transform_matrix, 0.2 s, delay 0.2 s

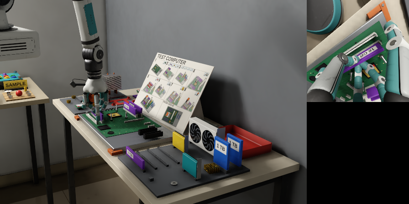R 484 169 59, 3 1 -100, 99 -14 3, 3, tips 0 -7 144, 89 -29 145, 5 9 145, -6 9 145, -89 -29 146. Base. Camera -219 -1172 555, 58 76 -29, 80 -60 0
matrix: 0.136 0.990 0.030 0.484 0.991 -0.136 0.015 0.169 0.019 0.028 -0.999 0.059; gripper: 0.003; thumb: 0.000 -0.007 0.144; index: 0.089 -0.029 0.145; middle: 0.005 0.009 0.145; ring: -0.006 0.009 0.145; little: -0.089 -0.029 0.146
base: 0.000 0.000 0.000

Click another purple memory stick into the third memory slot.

matrix: 0.136 0.990 0.022 0.485 0.991 -0.136 0.012 0.169 0.014 0.020 -1.000 0.068; gripper: 0.002; thumb: 0.000 -0.008 0.144; index: 0.089 -0.029 0.146; ring: -0.006 0.008 0.146
